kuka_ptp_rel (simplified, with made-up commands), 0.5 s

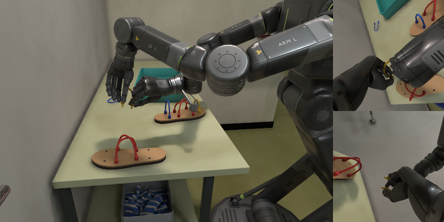R joints 66 8 -98 82 -23 -58 66, 588 98 155, 81 -8 -59, 48 67 57, 1, tips 17 33 124, 16 56 126, 7 44 67, -10 41 59, -22 40 53. L joints 67 11 -45 58 47 -87 -39, 618 122 180, 5 41 -91, -43 83 35, 8, tips 15 -35 125, 21 -59 126, 4 -57 125, -12 -56 122, -28 -58 109. Torso joints 376. Base. Camera 412 790 454, 8 -90 -42, -100 -9 1

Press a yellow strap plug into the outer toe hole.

R: GRIP(0.5)
L: GRIP(0.0)
L: SET_thumb({thumb_x 0.8, thumb_y -2.7, thumb_z -1.0})
L: SET_index({index_x 0.2, index_y 0.4, index_z -0.3})
L: SET_middle({middle_x -0.1, middle_y 2.4, middle_z -0.6})
L: SET_ring({ring_x -0.1, ring_y 4.6, ring_z -0.1})
L: SET_little({little_x 0.3, little_y 4.6, little_z 0.2})
